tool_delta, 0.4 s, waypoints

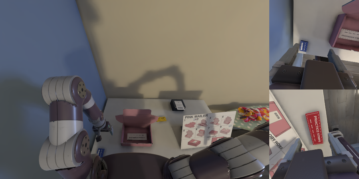R 589 773 151, -1 100 1, -10 1 -99, 84. L -214 684 274, 0 100 0, 100 0 -2, 94. Base. Camera 1655, 0 69 73, 100 0 0

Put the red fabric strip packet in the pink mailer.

R510500516500501498500 L500499500500501500500 B500500500
